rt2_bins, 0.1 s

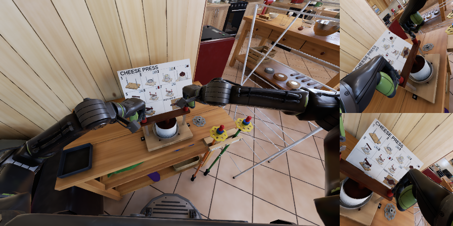R 504 -60 204, 19 7 -98, 90 38 20, 0, tips 21 44 80, 18 42 122, 6 43 75, -10 40 66, -22 39 59. L 420 126 200, 20 -10 -98, -89 39 -22, 0, tips 21 -44 81, 17 -48 124, 6 -44 75, -10 -40 66, -22 -39 60. Base. Head 2 49. Camera 102 1 602, 66 2 -75, 3 -100 0

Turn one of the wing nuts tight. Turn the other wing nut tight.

0 128 129 128 128 128 128 255 128 128 128 128 128 128 128 128 128 128 128 128 128 128 128 128 128 128 128 128 128 255 128 128 128 128 128 128 128 128 128 128 128 128 128 128 128 128 128 128 128 128
